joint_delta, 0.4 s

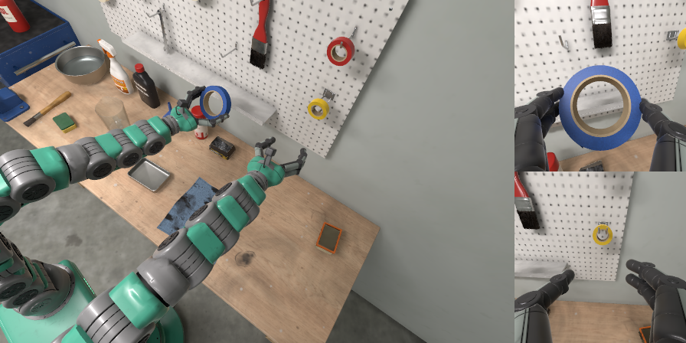R joints -5 5 2 19 28 5 53, 816 -135 504, 96 19 -22, 22 -97 8, 74, tips 0 -46 146, 12 45 147, -12 45 147. L joints -2 4 -2 26 2 -7 84, 817 176 431, 100 -3 -7, -4 -99 -16, 103, tips 0 62 146, 12 -58 147, -12 -60 147. Camera 415 -352 1105, 41 31 -85, 70 -71 8

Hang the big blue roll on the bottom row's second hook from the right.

R500500499500500500501501t500500500i500500500 L527498496505536443484485t500481502i500517501m500513501
